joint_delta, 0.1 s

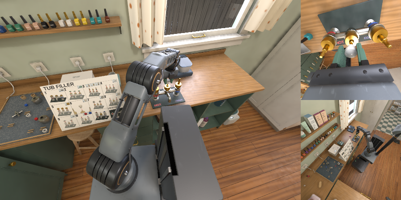R joints 121 48 64 0 67 -40, -237 -502 179, 1 -1 -100, -99 -15 0, 31. Torso joints 579. Base. Head -95 52. Camera -67 91 739, -5 -61 -79, -100 9 0

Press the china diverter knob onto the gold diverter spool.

R501507497500494499469 B500500500 E501500
